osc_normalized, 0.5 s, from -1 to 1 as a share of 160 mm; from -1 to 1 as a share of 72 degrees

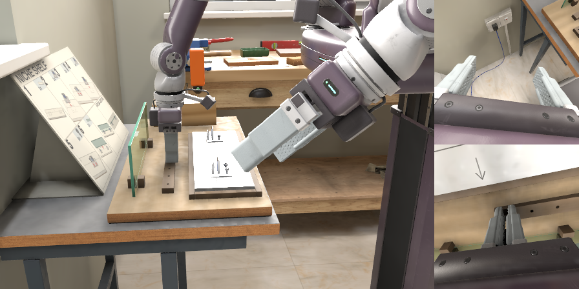R 463 -27 829, 1 0 -100, 2 100 0, 8. L 341 452 1016, 67 -25 -69, -55 -80 -24, 94. Base. Camera 435 901 1190, -8 -94 -34, -100 9 -1

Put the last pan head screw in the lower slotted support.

[-0.057, -0.053, 0.232, 0.000, 0.005, 0.001, 1.00, 0.000, 0.000, 0.000, 0.000, 0.000, 0.000, -1.00, 0.000, 0.000, 0.000]
